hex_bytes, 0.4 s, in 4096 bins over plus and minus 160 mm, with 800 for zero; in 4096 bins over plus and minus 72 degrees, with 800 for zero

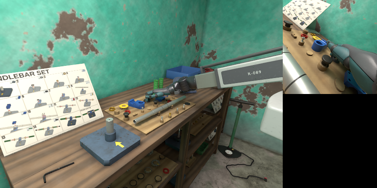R 77 425 935, -41 91 -6, -87 -36 33, 0, tips 64 96 79, 24 89 110, 4 96 116, -14 91 111, -33 76 97. Base. Camera 433, 1 36 93, 100 -2 0

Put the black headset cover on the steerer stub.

81982F7A5800800800FFF80080080080080080080E7DE7FE8047DF7FA800800800800800800
